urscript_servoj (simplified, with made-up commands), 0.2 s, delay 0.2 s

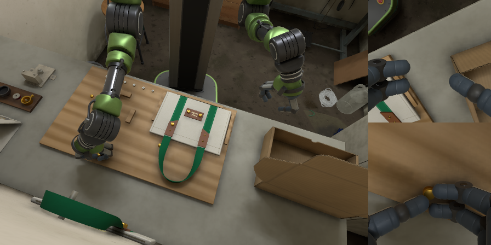R joints 2 32 53 -39 -75 -100, 670 -310 17, 0 0 -100, -26 97 0, 1, tips 0 -9 128, 12 12 131, -12 6 130. L joints 4 -3 122 -25 -88 -145, 468 295 141, 0 0 -100, 70 71 0, 41, tips 0 30 130, 12 -28 131, -12 -28 131. Torso joints 664. Base. Camera 913 -41 800, -46 3 -89, -6 100 7
right: servoj([0.0389, 0.5634, 0.9214, -0.6833, -1.3115, -1.7490])
right: rq_move(253)
right: set_thumb([0.000, -0.009, 0.128])
right: set_index([0.012, 0.012, 0.131])
right: set_middle([-0.012, 0.006, 0.130])
left: servoj([0.0710, -0.0453, 2.1309, -0.4364, -1.5294, -2.5295])
left: rq_move(172)
left: set_thumb([0.000, 0.030, 0.130])
left: set_index([0.012, -0.028, 0.131])
left: set_middle([-0.012, -0.028, 0.131])
set_torso([0.664])
set_base([0.000, 0.000, 0.0000])

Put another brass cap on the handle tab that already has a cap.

right: servoj([0.0359, 0.5499, 0.9887, -0.6756, -1.3549, -1.7814])
right: rq_move(255)
right: set_thumb([0.000, -0.008, 0.128])
right: set_index([0.012, 0.008, 0.129])
